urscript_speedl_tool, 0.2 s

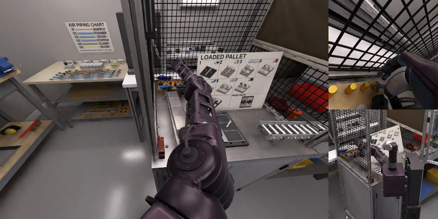R 159 384 740, 18 96 21, 62 -28 73, 15, tips 13 26 104, 20 54 105, 5 53 105, -8 34 55, -18 33 50. Base. Head -60 43. Camera 449, 0 68 73, 100 0 0

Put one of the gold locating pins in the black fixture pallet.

speedl(in_tool([0.001, -0.006, 0.040, 0.02, -0.01, 0.04]), a=5)
rq_move(206)
set_thumb([0.000, -0.017, 0.004])
set_index([0.000, -0.005, 0.000])
set_middle([0.000, 0.004, 0.009])
set_ring([0.000, 0.000, 0.000])
set_little([0.000, 0.000, 0.000])
set_base([0.000, 0.000, 0.00])
set_head([0.00, 0.00])
